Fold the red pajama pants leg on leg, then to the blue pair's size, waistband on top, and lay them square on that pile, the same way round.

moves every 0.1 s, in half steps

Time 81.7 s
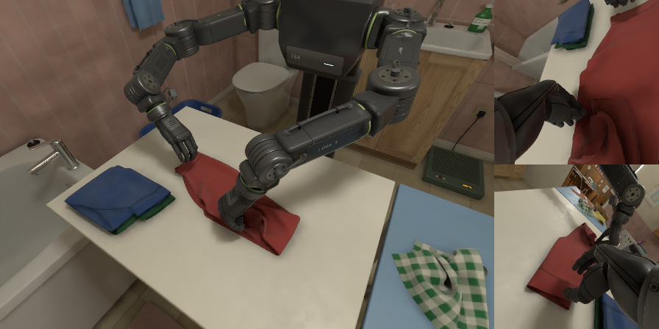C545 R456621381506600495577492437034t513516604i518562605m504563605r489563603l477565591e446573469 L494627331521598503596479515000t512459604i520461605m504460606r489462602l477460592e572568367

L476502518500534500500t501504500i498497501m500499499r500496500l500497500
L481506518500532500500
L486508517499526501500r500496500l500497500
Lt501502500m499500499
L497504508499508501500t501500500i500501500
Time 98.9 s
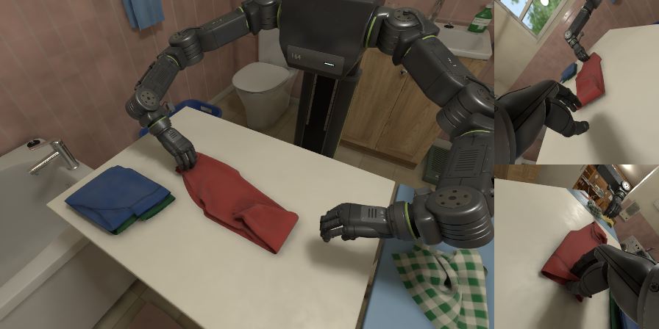C545 R454631382507600495583491444014t513527605i518553606m503553605r489549602l476552591e449579466 L544616315473596507589528465027t512481605i518442605m503441605r489441602l477439591e617576362

R506506500t500506499i500493499m500495500r500495500l501495500
R506506500t500505500m500495500r500494500l500495500
R506506500t500505500i500499500m500495500r500494500l500496500
Rt500506500m500495500r501494500l500495500
Rt500508499m500495500l500495500
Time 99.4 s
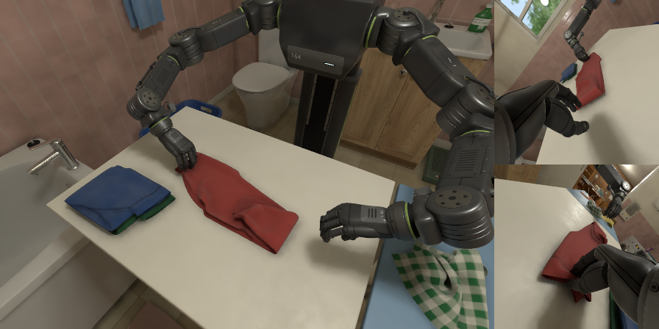C545 R455631382507600495583491444005t513530606i518548605m503546605r489541603l477544592e449579465 L544616315473596507589528465027t512481605i518442605m503441605r489441602l477439591e617576362

Rt500504499i500499500m500499500r500499499l500497500
R501506501t501512496i499494499m500497499r500501499l501500500
Rt501519493i499490497m500495498
R500504503t502524491i499488496m500494498l500501500
Rt502523491
R500506503m501494497
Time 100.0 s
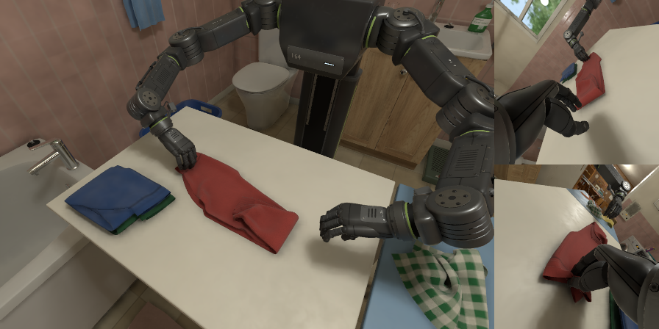C545 R455631382507600495583491444002t513533605i517548606m503546606r489541602l477542592e449579465 L544616315473596507589528465027t512481605i518442605m503441605r489441602l477439591e617576362

Rr500499500l500499500
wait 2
R501494501
R504484502
R507468499
R510456496501500501500
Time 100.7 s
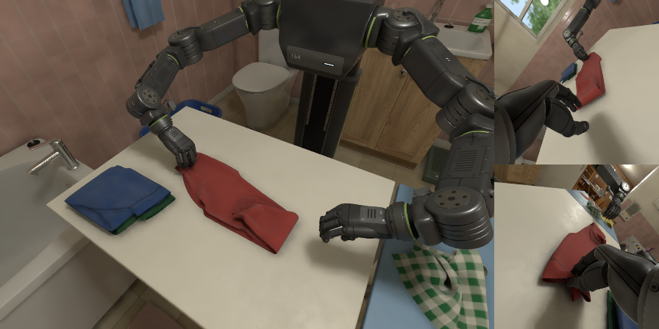C545 R456629381507600496583492444001t513533605i517547606m504546605r489540602l477541592e449578465 L544616315473596507589528465027t512481605i518442605m503441605r489441602l477439591e617576362

R513448496
R514448495501498504500
R514452495503500503500
R514460495503500503500
R510474496
